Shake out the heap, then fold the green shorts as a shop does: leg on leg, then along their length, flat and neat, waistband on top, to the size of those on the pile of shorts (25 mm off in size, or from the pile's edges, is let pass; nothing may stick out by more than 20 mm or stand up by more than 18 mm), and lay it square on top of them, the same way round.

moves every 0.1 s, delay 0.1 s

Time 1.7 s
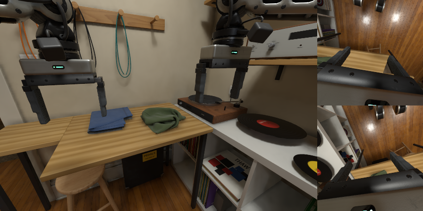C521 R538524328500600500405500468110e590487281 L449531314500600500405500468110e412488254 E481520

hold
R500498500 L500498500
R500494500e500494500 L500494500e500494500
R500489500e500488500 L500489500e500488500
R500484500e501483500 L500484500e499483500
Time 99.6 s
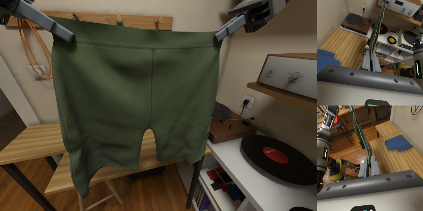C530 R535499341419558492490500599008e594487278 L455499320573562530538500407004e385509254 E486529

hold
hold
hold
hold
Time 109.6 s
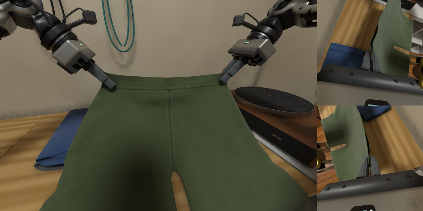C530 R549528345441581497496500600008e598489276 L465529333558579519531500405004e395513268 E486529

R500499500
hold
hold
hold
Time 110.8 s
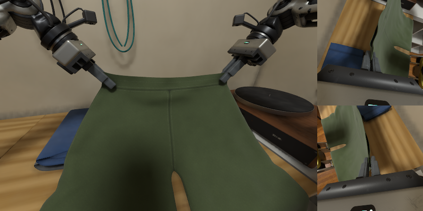C530 R549528345441581497496500600008e598489276 L466529333558579519531500405004e395513268 E486529

hold
hold
hold
hold
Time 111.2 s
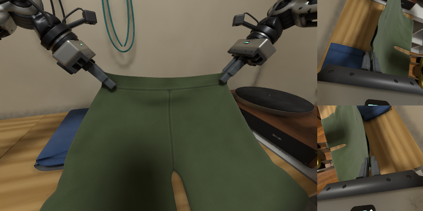C530 R549528345441581497496500600008e598489276 L466529333558579519531500405004e395513268 E486529

hold
hold
hold
hold
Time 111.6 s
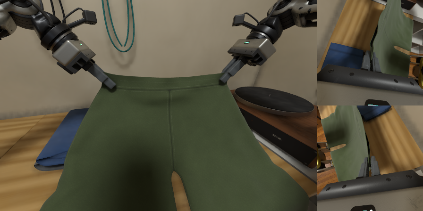C530 R549528345441581497496500600008e598489276 L466529333558579519531500405004e395513268 E486529

hold
hold
hold
hold
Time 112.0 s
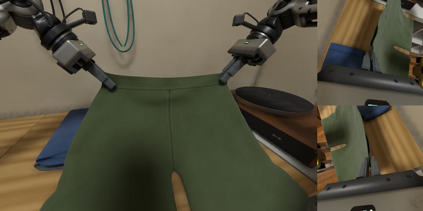C530 R549528345441581497496500600008e598489276 L466529333558579519531500405004e395513268 E486529

hold
hold
hold
hold
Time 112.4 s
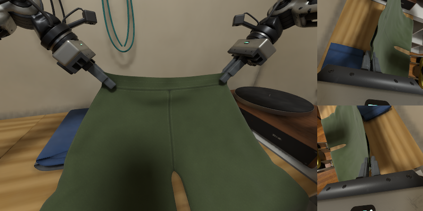C530 R549528345441581497496500600008e598489276 L466529333558579519531500405004e395513268 E486529

hold
hold
hold
hold
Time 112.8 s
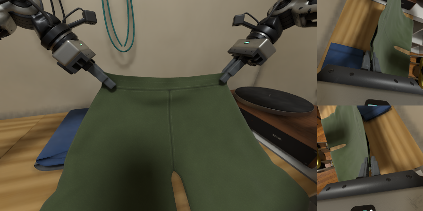C530 R549528345441581497496500600008e598489276 L466529333558579519531500405004e395513268 E486529

hold
hold
hold
R499504506501500499500 L498502506
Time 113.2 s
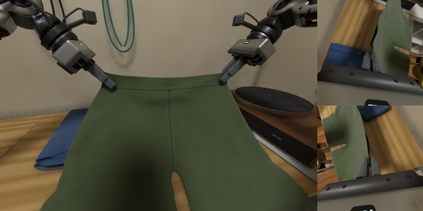C530 R549528345441581497496500600008e598489276 L466529333558579519531500405004e395513268 E486529

R498508512502501498500 L497505513501499501500
R497511517502502498500 L497508518503498502500
R497513520503502498500 L496508521504498503500
R496515522504502497500 L495509523503498504500
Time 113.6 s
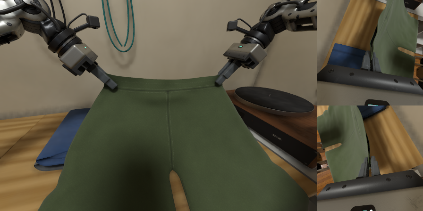C530 R548532350443582500497498600008e596489279 L465531339557579523533503406004e396513270 E486529

R496516523504503497500e496508514 L496510524503498504500
R497516522504503497500 L496512523504498503500
R497518521504503497500 L496513522504498503500
R496519519504502497500 L496515520503498503500
